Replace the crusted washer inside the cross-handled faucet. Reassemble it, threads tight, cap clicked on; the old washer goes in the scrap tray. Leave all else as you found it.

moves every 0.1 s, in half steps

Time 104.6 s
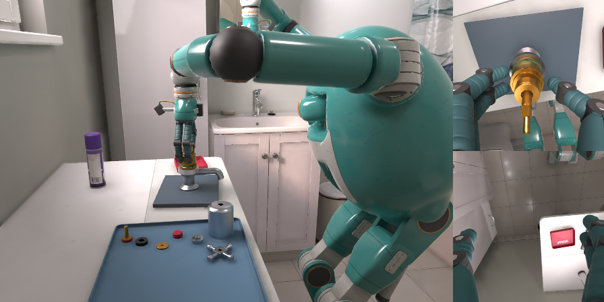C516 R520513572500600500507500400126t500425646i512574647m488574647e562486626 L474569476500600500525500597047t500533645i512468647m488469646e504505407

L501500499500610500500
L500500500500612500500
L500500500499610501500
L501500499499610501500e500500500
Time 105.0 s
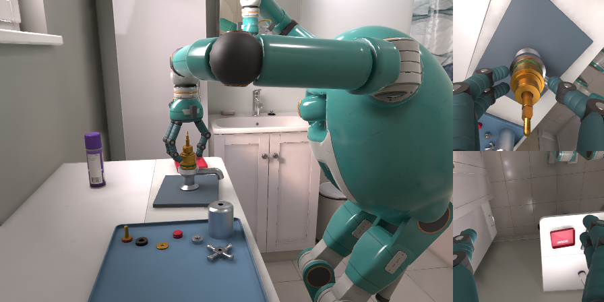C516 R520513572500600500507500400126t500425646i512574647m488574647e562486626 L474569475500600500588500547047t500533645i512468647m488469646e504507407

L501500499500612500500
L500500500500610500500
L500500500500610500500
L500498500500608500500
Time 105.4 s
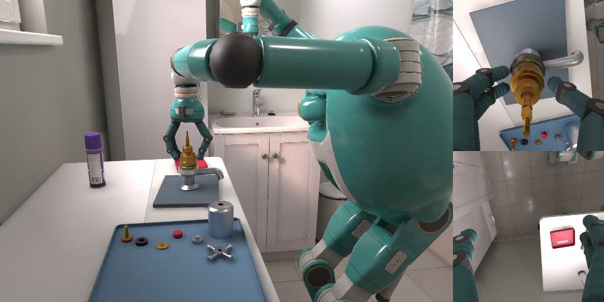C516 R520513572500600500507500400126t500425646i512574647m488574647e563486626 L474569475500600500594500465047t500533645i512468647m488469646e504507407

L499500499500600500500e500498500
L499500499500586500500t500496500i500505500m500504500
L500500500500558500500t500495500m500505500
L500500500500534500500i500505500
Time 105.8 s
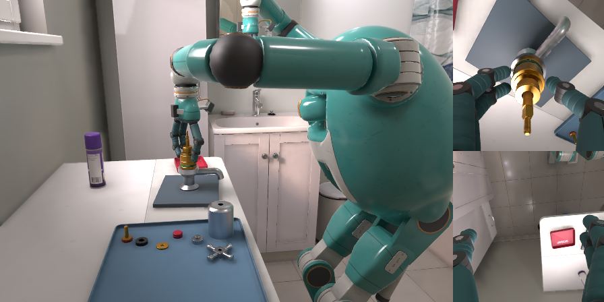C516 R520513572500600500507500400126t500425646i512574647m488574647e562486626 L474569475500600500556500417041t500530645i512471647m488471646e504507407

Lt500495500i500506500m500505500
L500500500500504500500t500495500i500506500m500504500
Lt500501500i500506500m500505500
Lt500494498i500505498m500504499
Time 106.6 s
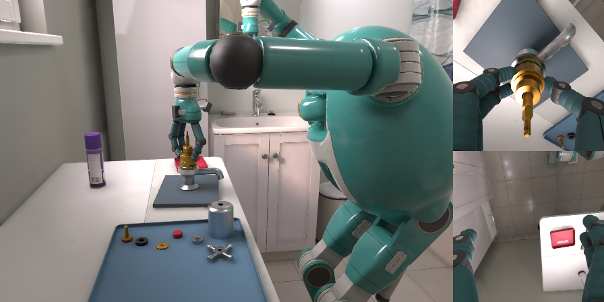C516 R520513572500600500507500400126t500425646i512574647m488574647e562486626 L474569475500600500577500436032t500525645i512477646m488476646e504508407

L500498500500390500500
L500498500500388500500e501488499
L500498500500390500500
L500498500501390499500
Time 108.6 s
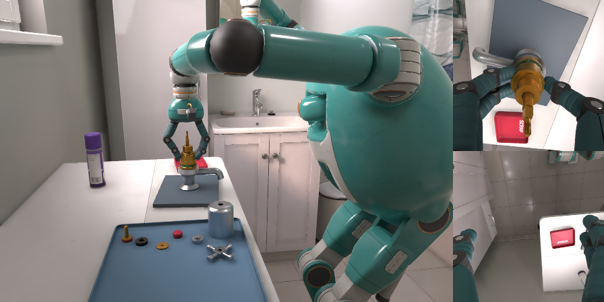C516 R520513572500600500507500400126t500425646i512574647m488574647e562486626 L474569475500600499406500466032t500525645i512477646m488476646e505502408

L501498501501390499500e501488501
L501498501501390499500
L501498501500392500500t500477491i500518494m500518494
L501498501500400500500t500492498i500506499m500506499
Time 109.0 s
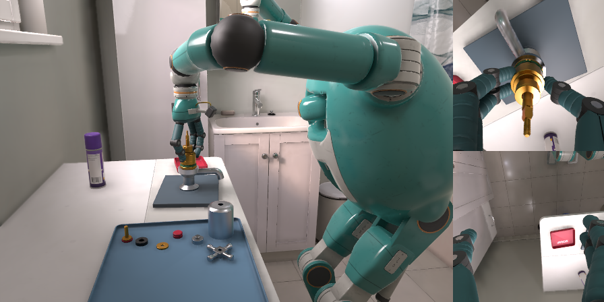C516 R520513572500600500507500400126t500425646i512574647m488574647e563486626 L474569475500600500462500408032t500525645i512477646m488476646e505500408

L500498503500414500500t500501500i500499500m500499500
L501500501500442500500t500502500i500498500m500498500
L500500500500474500500t500502500i500497500m500497500
L500500500500530500500t500503500i500496500m500496500
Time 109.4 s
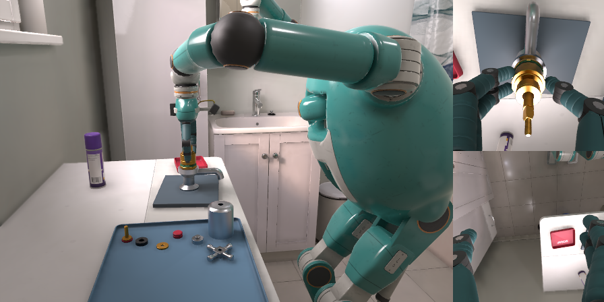C516 R520513572500600500507500400126t500425646i512574647m488574647e563486626 L474568475500600500505500400038t500529645i512475647m488474646e505499408

L500500500500584500500t500504500i500494500m500495500
L500502500500608500500t500504500
L497502500500610500500t500502500e500500500
L499500501500610503500
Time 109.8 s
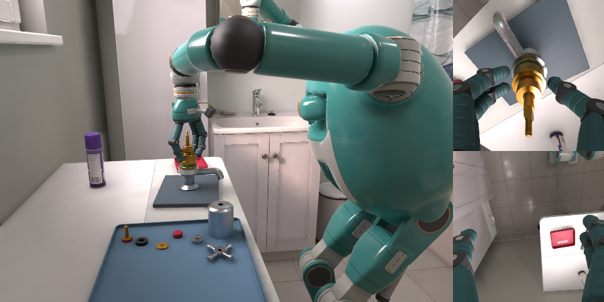C516 R520513572500600500507500400126t500425646i512574647m488574647e563486626 L474569475500600500438500421046t500533645i512469647m488469646e505501408

L499498501500612503500i500499500
L500500500500610500500
L500500500500610500500
L500500500500612500500
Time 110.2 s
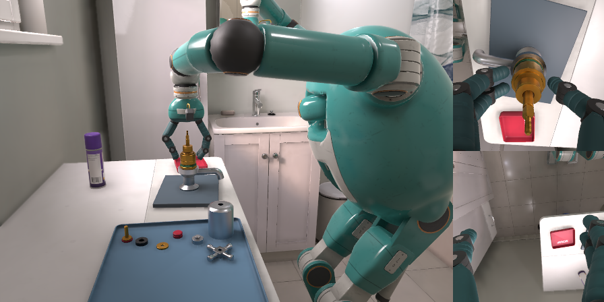C516 R520513572500600500507500400126t500425646i512574647m488574647e563486626 L474569475500600500400500493047t500533645i512469647m488469646e505502407

L501500501499612501500
L501502501499610501500
L500500500500610500500
L500500500500612500500e500500500
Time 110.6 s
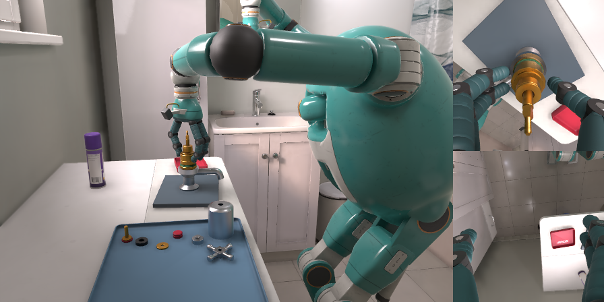C516 R520513572500600500507500400126t500425646i512574647m488574647e563486626 L474569475500600500428500570047t500533645i512469647m488469646e504504408

L500500500500610500500
L501500501500610500500
L501500501500610500500
L500500500501610501500
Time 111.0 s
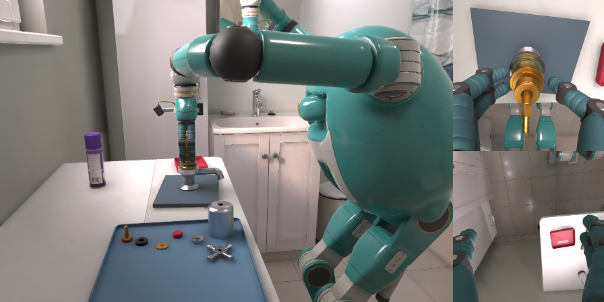C516 R520513572500600500507500400126t500425646i512574647m488574647e563486626 L474569476500600500504500600047t500533645i512469647m488469646e504505408

L500500500501610501500
L501500499499612501500
L501500499499610501500e500498500
L500500500500610500500
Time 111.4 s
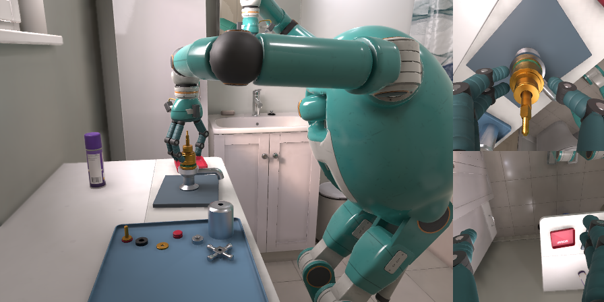C516 R520513572500600500507500400126t500425646i512574647m488574647e563486626 L474569476500600500577500564047t500533645i512469647m488469646e504506407

L499500499500612500500
L500502500500612500500
L501502499500610500500
L500500500500610500500
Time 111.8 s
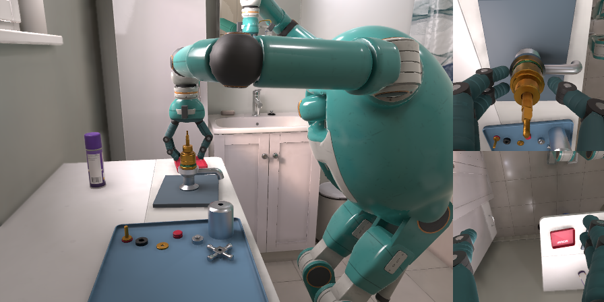C516 R520513572500600500507500400126t500425646i512574647m488574647e563486626 L474569475500600500599500485047t500533645i512469647m488469646e504507407

L499500499500608500500e500498500
L500500500500598500500
L500498500501584501500t500496500i500504500m500504500
L500500500500558500500i500505500m500505500
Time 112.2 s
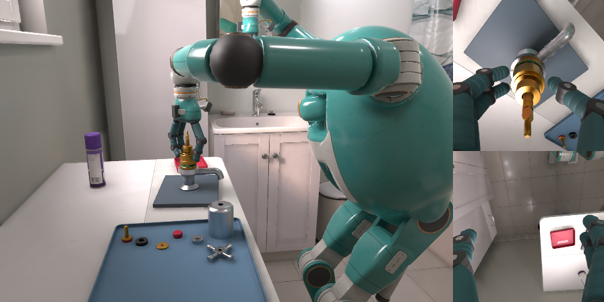C516 R520513572500600500507500400126t500425646i512574647m488574647e562486626 L474569475500600500563500423046t500532645i512469647m488469646e504507407

L499500499499534501500t500496500i500505500
L500500500500516500500t500496500i500505500m500505500
L500500500t500496500i500505500m500505500
Lt500501500i500505500m500500501
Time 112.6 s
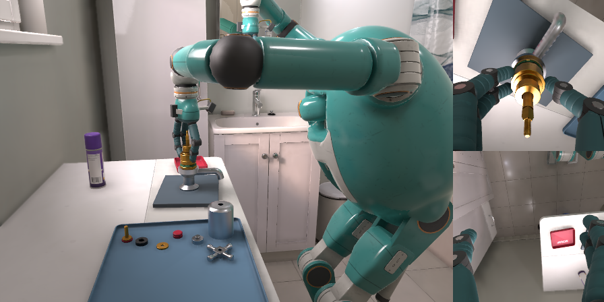C516 R520513572500600500507500400126t500425646i512574647m488574647e562486626 L474569475500600500550500414036t500528645i512475647m488474647e504508407

Lt500495499i500504499m500504499
L500500500500492500500t500482495i500512496m500513496
L500500500500454500500t500476492i500517494m500518494
L500500500500412500500
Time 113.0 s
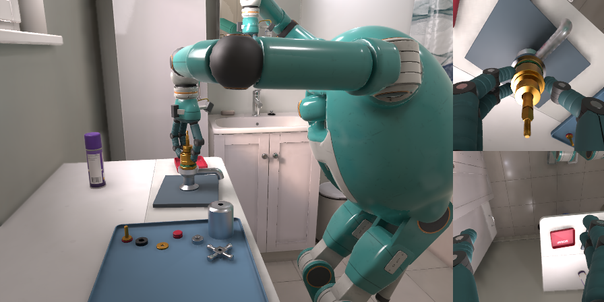C516 R520513572500600500507500400126t500425646i512574647m488574647e562486626 L474569475500600500570500428033t500526645i512477646m488475646e504508407

L500500500500392500500t500478491i500517494m500518494
L500500500500390500500e500488503
L500500500500390500500t500478492
L500500500500390500500
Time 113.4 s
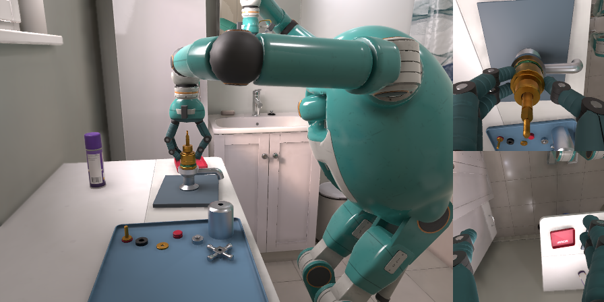C516 R520513572500600500507500400126t500425646i512574647m488574647e563486626 L474569476499600500600501503032t500525645i512477646m488475646e504506407

L500500500501388499500
L500500500501390499500t500477491i500519494m500520494
L501500499500390497500t500478492i500518494m500519494
L501500499499390499500t500477491i500519494m500520494
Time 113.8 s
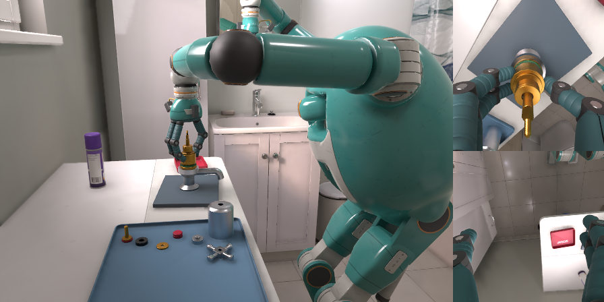C516 R520513572500600500507500400126t500425646i512574647m488574647e563486626 L474569476500600500573500569032t500525645i512477646m488475646e504506407

L503500500499390499500t500474489i500521492m500522492
L503500500500390500500t500471487i500523491m500524491
L503500500501388499500t500470486i500525491m500525491e501490499
L503498500501390499500
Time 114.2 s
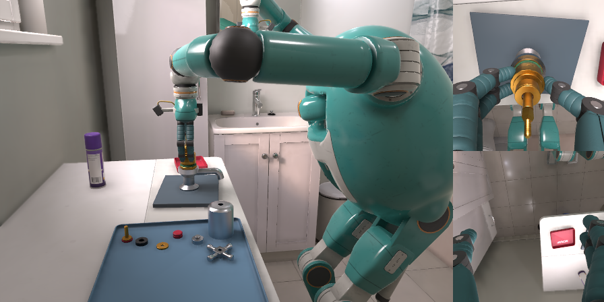C516 R520513572500600500507500400126t500425646i512574647m488574647e563486626 L474569475500600500487500599032t500525645i512477646m488476646e504505407

L503500500501390499500i500524491
L503500500500390500500
L504498502500390500500
L504500502501390499500
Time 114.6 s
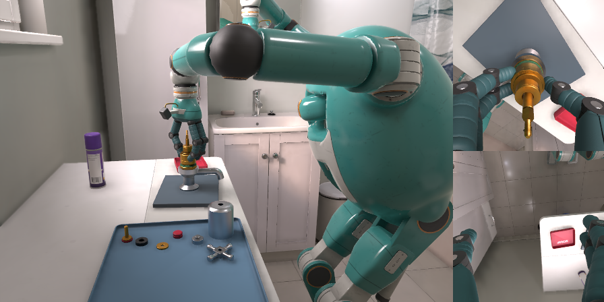C516 R520513572500600500507500400126t500425646i512574647m488574647e563486626 L474569475499600500418500557032t500525645i512477646m488476646e504504408

L503500503501390499500e501490499
L503498503501390499500
L503498503500390500500
L503496503500390500500
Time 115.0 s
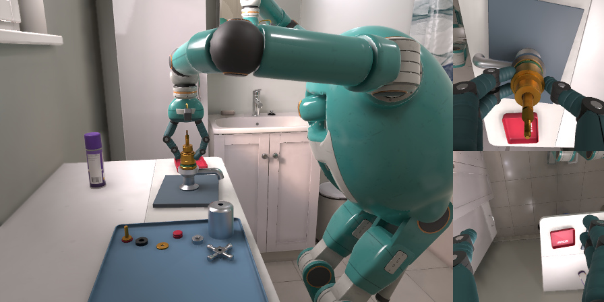C516 R520513572500600500507500400126t500425646i512574647m488574647e562486626 L474569475500600499402500478032t500525645i512477646m488476646e505502408

L503496503500388500500
L503494503501388501500
L501494501501390501500
L500492503501390499500e503482500
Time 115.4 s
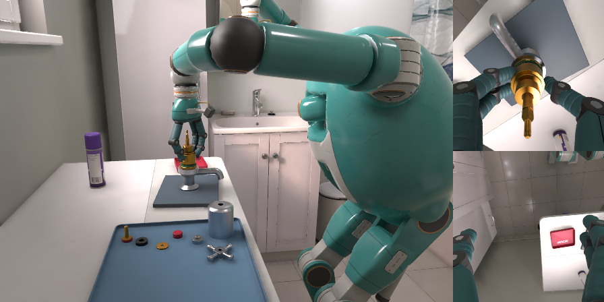C516 R520513572500600500507500400126t500425646i512574647m488574647e562486626 L474568475500600500443500418032t500525645i512477646m488476646e505501407

L500490503501390499500
L500490503500398500500
L500490503499436501500
L499490501501476501500
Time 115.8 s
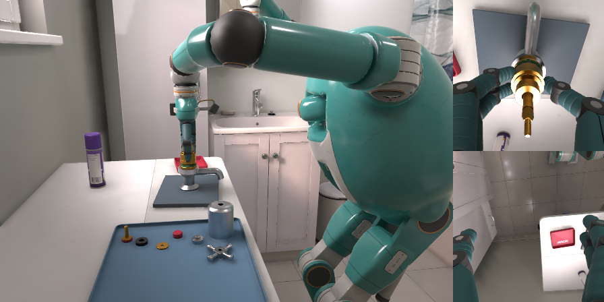C516 R520513572500600500507500400126t500425646i512574647m488574647e562486626 L474568475500600500509500400032t500525645i512477646m488476646e505498408

L500490500501496501500
hold
L499492501t500477491i500518494m500520494
L499496501t500492498i500506499m500507499
L499500501500508500500t500501500i500499500m500499500
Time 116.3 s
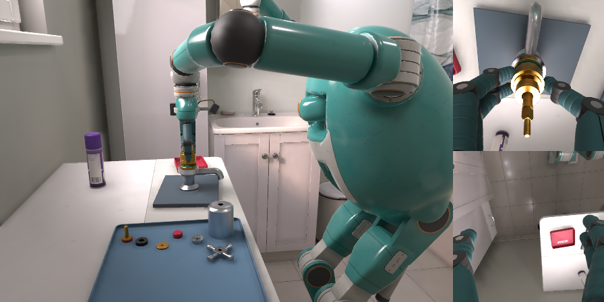C516 R520513572500600500507500400126t500425646i512574647m488574647e562486626 L474568475500600500509500400033t500526645i512477647m488475647e505498408

L499502501500546500500t500502500i500498500m500498500
L500502500500588500500t500502500i500497500m500497500
L500502500500608500500t500502500i500496500m500496500
L500504500499612501500t500504500i500494500m500495500
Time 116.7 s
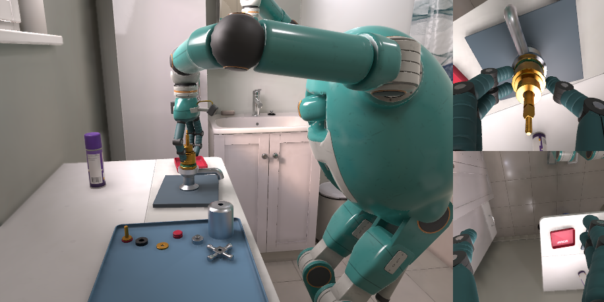C516 R520513572500600500507500400126t500425646i512574647m488574647e562486626 L474568475500600500456500410040t500530645i512473647m488472647e505500408

L500502500499610501500t500505500
L501502499500612500500t500502500
L500502500500610500500e500502500
L500500500499610501500
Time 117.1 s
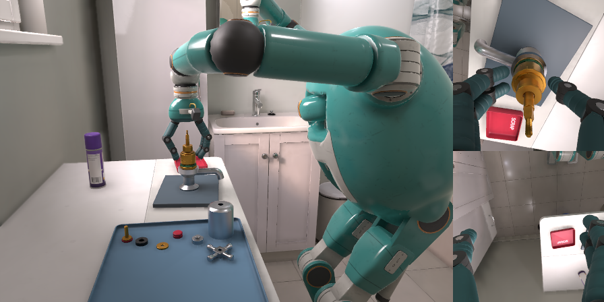C516 R520513572500600500507500400126t500425646i512574647m488574647e563486626 L474569475500600501404500472047t500533645i512469647m488469647e505502407

L501500501499612501500
L501502501500612500500
L500500500500610500500
L500500500500610500500
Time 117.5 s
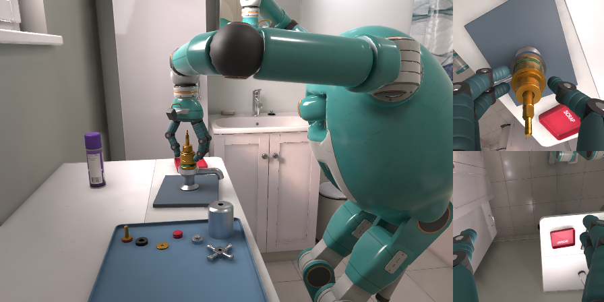C516 R520513572500600500507500400126t500425646i512574647m488574647e563486626 L474569475500600500415500553047t500533645i512469647m488469647e505504407

L500500500500610500500
L500500500499610501500e500500500
L501500501500612503500
L501500501500612500500
